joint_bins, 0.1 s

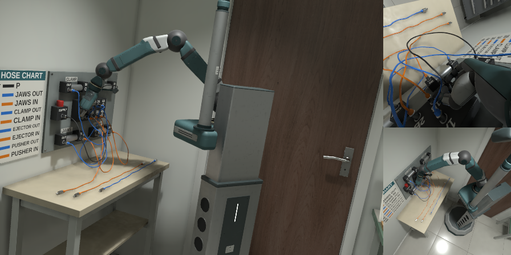R joints -55 39 87 31 -82, 441 496 264, 62 -15 -77, -47 72 -52, 6, tips 18 31 106, 18 63 108, 7 43 71. Torso joints 746. Base. Camera -1303 1143 602, 80 -58 -18, -56 -81 15

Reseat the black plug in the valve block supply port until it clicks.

128 128 128 128 128 18 128 128 128 128 127 128 128 128 128 128 128 128 128
